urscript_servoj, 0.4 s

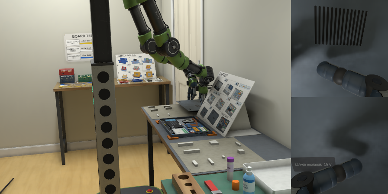R joints -24 19 46 55 -56 86, 498 67 840, 0 14 -99, -1 -99 -14, 44, tips 0 17 128, 12 78 145, -12 78 145. L joints 15 14 53 46 -86 63, 498 234 841, 0 -14 -99, -1 -99 14, 44, tips 0 -17 128, 12 -78 145, -12 -78 145. Torso joints 830. Base. Camera -189 -1843 1327, 17 96 -20, 98 -18 -4
servoj([-0.4219, 0.3342, 0.8045, 0.9554, -0.9716, 1.4991]) # right
rq_move(166) # right
set_thumb([0.000, 0.017, 0.128]) # right
set_index([0.012, 0.078, 0.145]) # right
set_middle([-0.012, 0.078, 0.145]) # right
servoj([0.2652, 0.2511, 0.9325, 0.7977, -1.5048, 1.1034]) # left
rq_move(166) # left
set_thumb([0.000, -0.017, 0.128]) # left
set_index([0.012, -0.078, 0.145]) # left
set_middle([-0.012, -0.078, 0.145]) # left
set_torso([0.830])
set_base([0.000, 0.000, 0.0000])

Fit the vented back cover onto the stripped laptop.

servoj([-0.4383, 0.3559, 0.7641, 0.9663, -0.9477, 1.4907]) # right
rq_move(168) # right
servoj([0.2454, 0.2475, 0.9304, 0.8037, -1.4864, 1.1115]) # left
set_thumb([0.000, -0.016, 0.128]) # left
set_middle([-0.012, -0.077, 0.146]) # left
set_base([0.000, 0.000, 0.0001])
